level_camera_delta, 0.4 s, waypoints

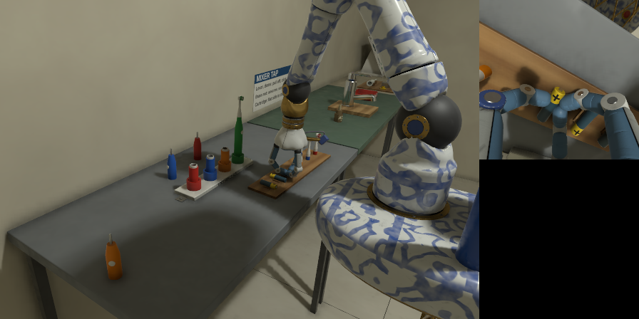R 157 462 925, 0 100 0, -59 0 -81, 9, tips 0 -20 133, 7 5 133, -7 5 134. Base. Camera 1274, 1 41 91, 100 -4 0

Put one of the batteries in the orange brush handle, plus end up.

R500496500499501500491t500506497i496496495m504496495 B500500500
